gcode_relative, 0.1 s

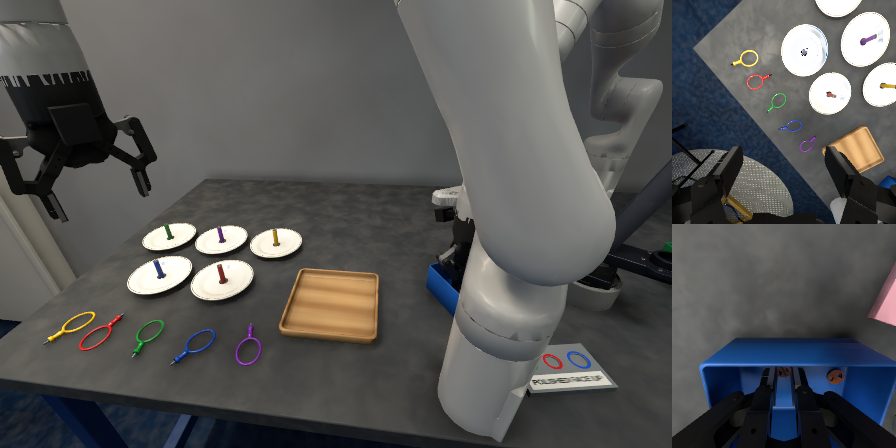R 160 147 29, 0 0 -100, -43 -90 0, 15. L 493 568 248, 0 0 -100, 0 -100 0, 85. Camera 21 623 418, 60 -62 -51, -73 -69 -2

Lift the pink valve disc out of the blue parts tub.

T1 G91 G1 X0.0 Y0.0 Z3.5 A0.0 B0.0 C0.0 S9.3
T2 G91 G1 X-2.0 Y-3.3 Z-1.0 A-0.4 B-0.3 C-1.5 S48.4
